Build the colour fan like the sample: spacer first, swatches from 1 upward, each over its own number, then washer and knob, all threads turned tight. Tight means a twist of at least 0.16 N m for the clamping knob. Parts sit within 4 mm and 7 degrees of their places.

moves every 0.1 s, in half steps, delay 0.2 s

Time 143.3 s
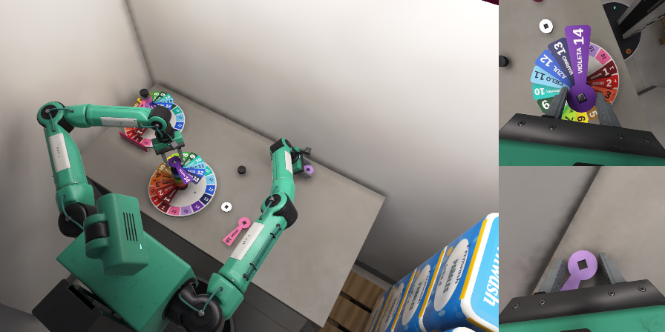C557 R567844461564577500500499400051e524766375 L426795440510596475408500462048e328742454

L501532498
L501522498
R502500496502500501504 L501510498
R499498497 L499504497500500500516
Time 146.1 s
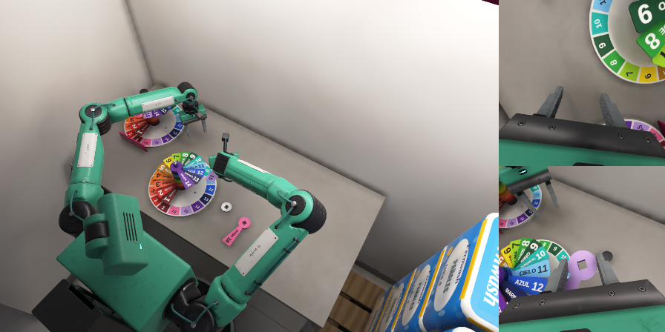C557 R471797449487577563598500521048e536717351 L441820498510596476408500461064e356754463

R399468483500444500500
R395468481500446500500
R395470481500456500500
R397476482502466501500
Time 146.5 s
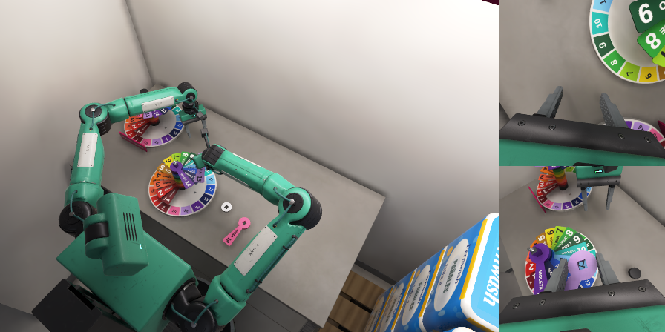C557 R450791446463577552582501558048e534719354 L441820498510596476408500461064e356754463

R410490484502478501500
R427502486500488500500
R454508490
R474508494e482498513
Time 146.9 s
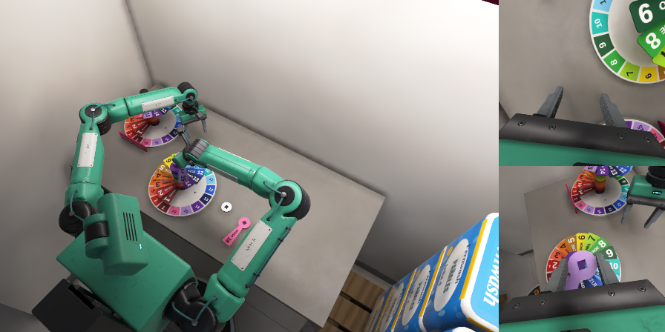C557 R428787443452577542567501575048e526723364 L441821498510596476408500461064e356754463

R489506495e492500507
Re498504504
hold
hold
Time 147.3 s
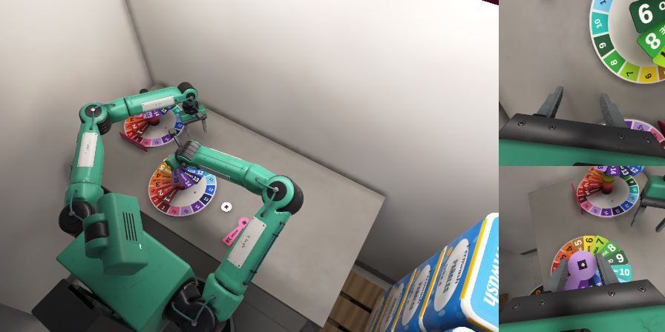C557 R424789442452577542566501575048e523722365 L441820498510596476408500461064e356754463

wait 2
R499504497
R496510498
R496516498
R498518499
R501518498
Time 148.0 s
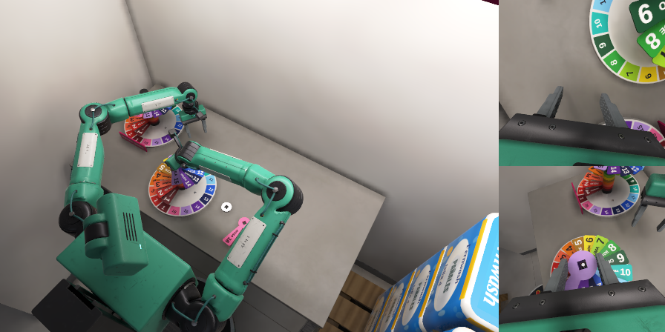C557 R424791443452577542567501575048e523723366 L441820498510596476408500461064e356754463

R502518496
R500524496
R500528496
R500528496e498514508
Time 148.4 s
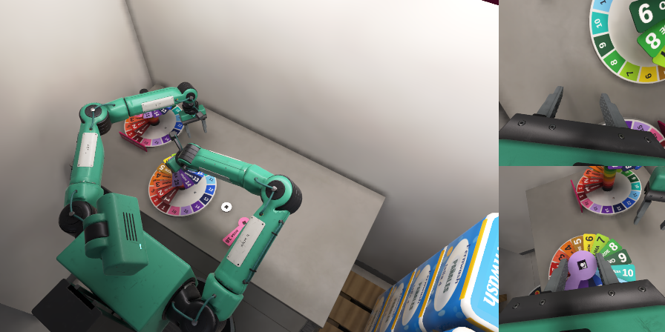C557 R424794443452577542567501575048e523724367 L441821498510596476408500461064e356754463

R502524496e499512506
R500512496e500510504
R500504496500500500516e501508503
Re501506503
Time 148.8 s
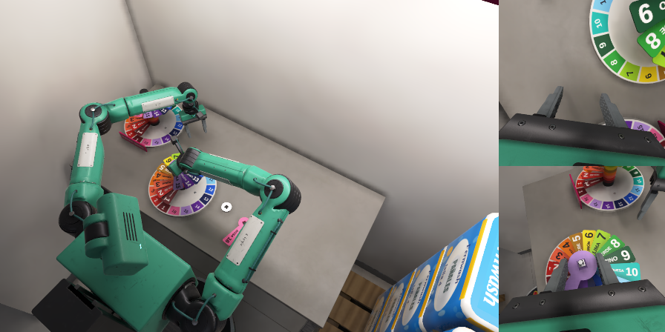C557 R424800443452577542566501575048e522726368 L441820498510596476408500461064e356754463

R500500496500500500500
hold
R501498498
hold
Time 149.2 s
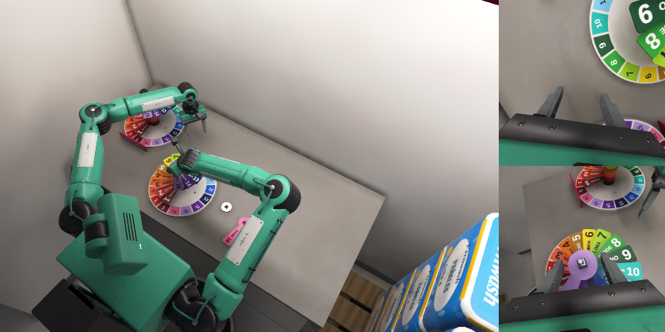C557 R423801443451577542566501575064e522726369 L441820498510596476408500461064e356754463

R502496496
R506484492
R517470488 L503496495
R543464481 L510498485
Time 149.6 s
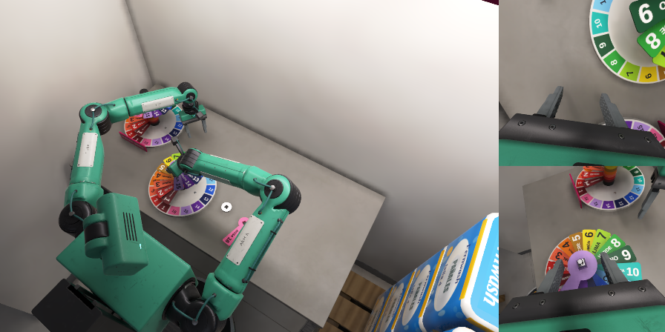C557 R424801443451577542566501575064e522726369 L441821498510596476408500461064e356754463

R575468475 L522500471502502501500
R609486474 L545502451502506501500
R631504476500500500494e590540427 L568504436500508500500
R637520477498500499500e585548424 L587506425500516500500
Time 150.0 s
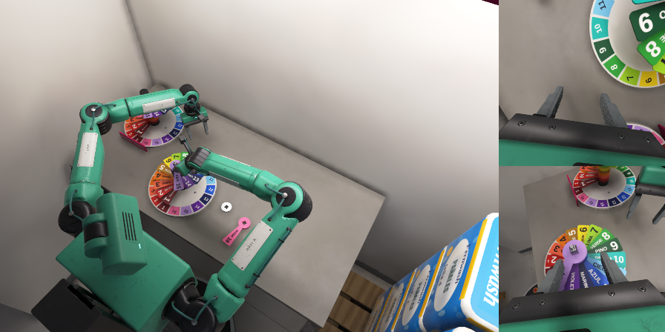C557 R435794439452577542567501575064e530725362 L443821494509597476408499462064e357753463

R638526480497500496500e575552426 L593506421500522500500
R636532479496498496500e567554429 L594506420501528498500
R635534481496500496500 L592506419499532497500
R634536482496500494500 L586504413498532499500
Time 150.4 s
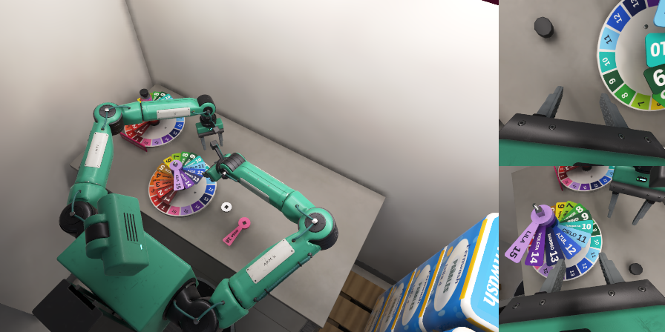C557 R467800435453578541566501575058e551736342 L464823477506597475403500476064e373754464

R636538483496500494500 L582504409500532500500e590502485
R636538483496500494500 L573504403500532500500
R634538482496500494500 L566504399500532500500
R632536483496500494500e522534453 L554506393500532500500
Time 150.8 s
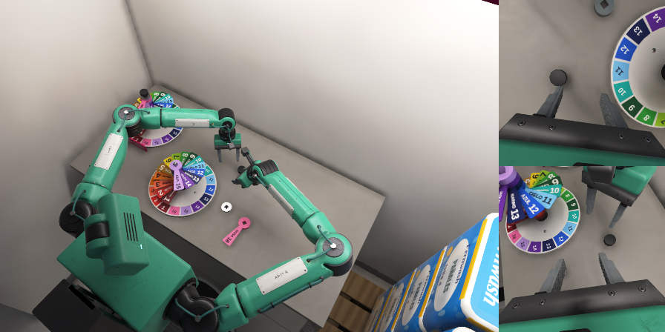C557 R496808431456581539566501575058e561746327 L481824459500597474400500500064e390754461

R632536483e516528459 L544506390501532498500
R624534484497500496500e513528466 L533508385499532497500
R615528484497500496500 L523508382498532499500
R594520487497500496500 L513510381500532500500
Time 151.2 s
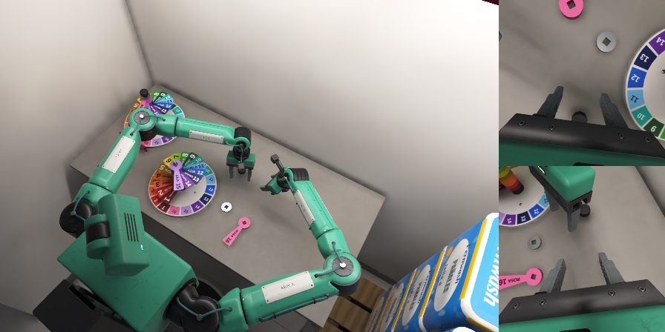C557 R524816428458583537566500575058e565753317 L491826436494597475403500523064e403755457

R574514490 L504514381500530500500
R548506493 L498514387498524499500e545502478
R529502496 L496516397498516499500e539506479
R510500498 L496518415500510500500
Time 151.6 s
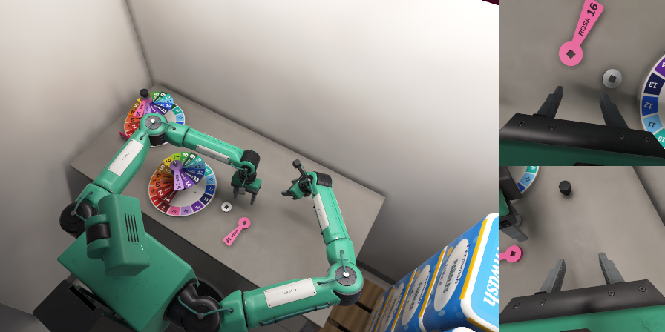C557 R540820426458584536566500575058e566756314 L493829414489597477409500542064e411756453

R500498500 L498520432500506500500
L500516455
L502510474
L500504491
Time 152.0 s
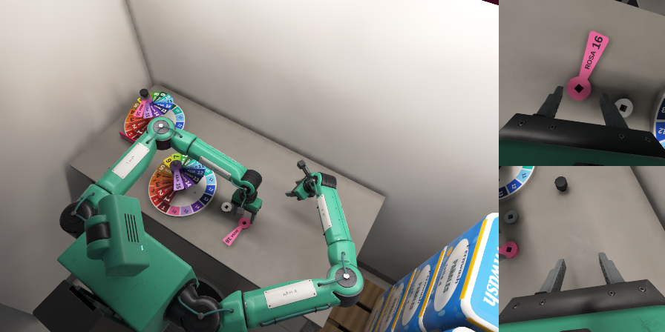C557 R542820425459584536566500575058e566757313 L493833397487597478412499548064e419758449

hold
hold
hold
hold
hold
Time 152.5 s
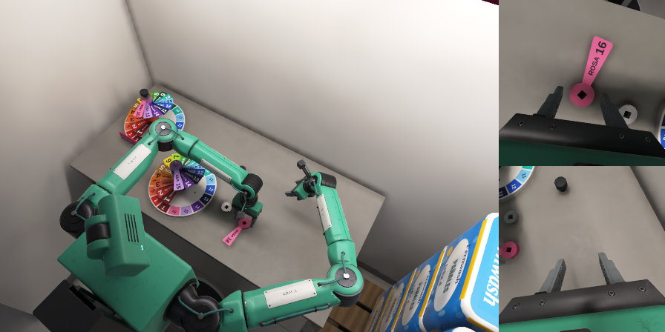C557 R542820425459584536566500575058e566757313 L494834395487597477412499548064e420758448

R496498500 L496500500
R495498502
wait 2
L497498501
hold
L496498498
L495498493
hold
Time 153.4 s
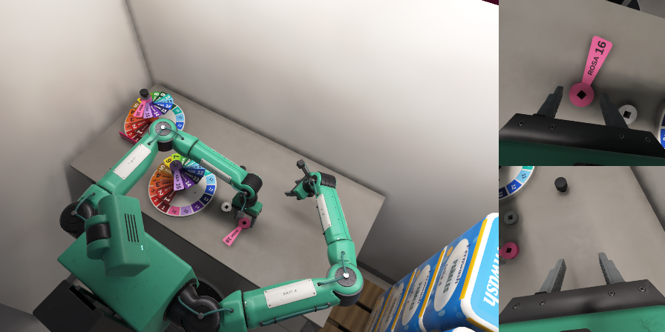C557 R542820426459584536566500575058e566757314 L493834396487597477412499548064e420758449

hold
hold
L496498498
hold
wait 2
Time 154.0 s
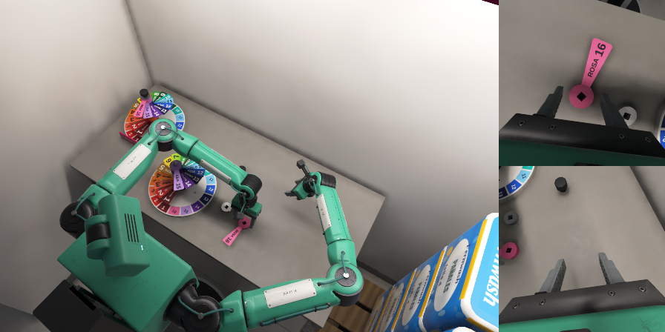C557 R542820426459584536566500575058e566757314 L493834395487597477412499548064e420758449

L498498499500498500500
hold
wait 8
L497498501499500497500
hold
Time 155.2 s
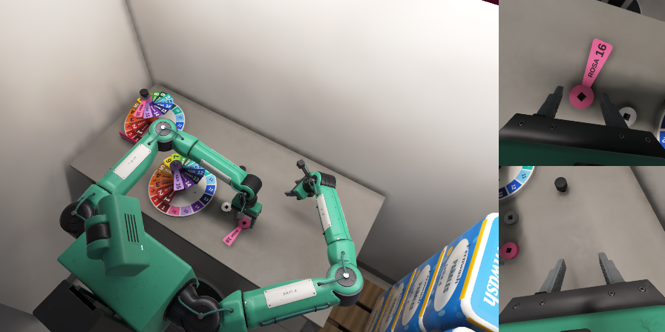C557 R542820426459584536566500575058e566757314 L493834395487597477412499547064e420758448

hold
hold
hold
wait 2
L496498498
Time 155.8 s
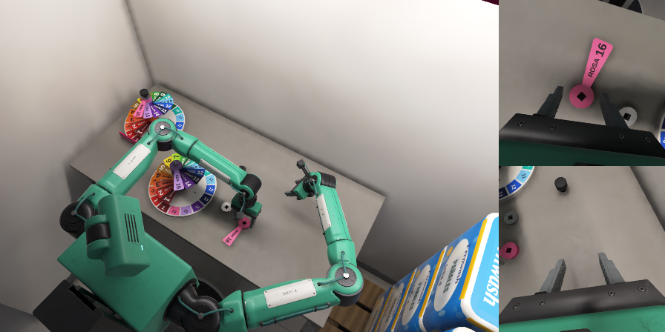C557 R542820426459584536566500575058e566757314 L493834395488597477412500547064e419759449

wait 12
L497510505
L497522510502502501500
L498530508
L498528504500500500500
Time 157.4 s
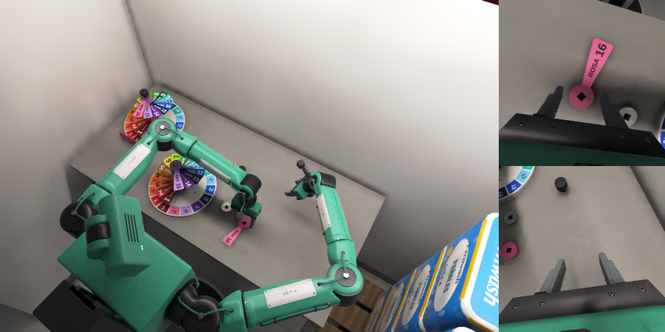C557 R542820426459584536566500575058e566757314 L493836395488597477412500547064e419760449

L497524501
L497516501500500500495
hold
L498500499
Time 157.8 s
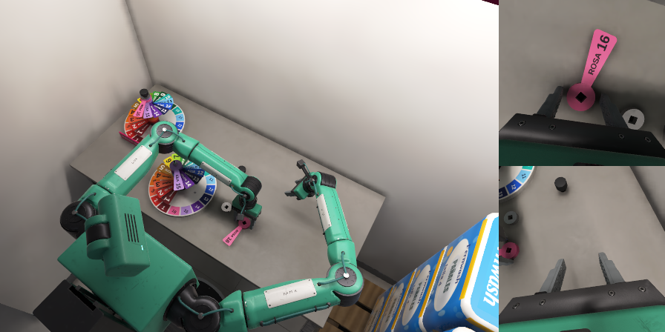C557 R542820426459584536566500575058e566757314 L493841396488597477412500547064e420763449

hold
L496498498501500498482
hold
hold
